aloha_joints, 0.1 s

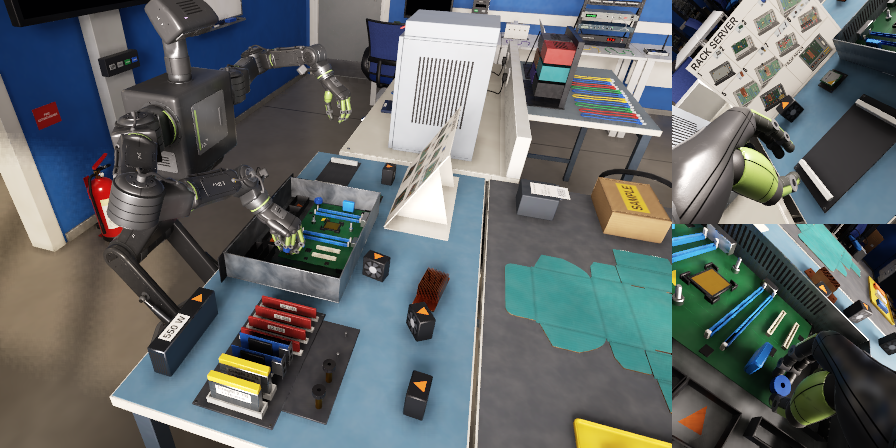R joints 91 57 -112 135 36 -69 88, 400 -175 36, 1 0 -100, 100 9 1, 16, tips 15 31 124, 24 62 126, 6 62 125, -10 40 62, -21 40 56. L joints 90 105 -75 125 95 -65 6, 350 404 192, 0 -1 -100, -96 26 0, 23, tips 15 -28 124, 24 -66 126, 6 -66 125, -10 -40 66, -21 -40 59. Torso joints 418. Base. Camera 787 -1040 745, -23 80 -56, 95 30 3
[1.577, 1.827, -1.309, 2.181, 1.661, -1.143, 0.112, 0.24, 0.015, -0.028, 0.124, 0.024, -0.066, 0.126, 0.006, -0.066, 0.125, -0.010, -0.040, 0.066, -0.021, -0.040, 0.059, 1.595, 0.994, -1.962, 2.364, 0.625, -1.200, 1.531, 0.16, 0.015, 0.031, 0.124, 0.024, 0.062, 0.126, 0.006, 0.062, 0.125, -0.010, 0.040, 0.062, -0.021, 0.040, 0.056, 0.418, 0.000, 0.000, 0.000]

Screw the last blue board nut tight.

[1.577, 1.827, -1.309, 2.181, 1.662, -1.143, 0.112, 0.24, 0.015, -0.027, 0.124, 0.024, -0.067, 0.125, 0.007, -0.066, 0.125, -0.010, -0.040, 0.066, -0.021, -0.040, 0.059, 1.577, 0.960, -1.941, 2.368, 0.626, -1.293, 1.630, 0.01, 0.017, 0.051, 0.117, 0.021, 0.050, 0.122, 0.006, 0.052, 0.121, -0.010, 0.040, 0.059, -0.020, 0.041, 0.055, 0.418, 0.000, 0.000, 0.000]
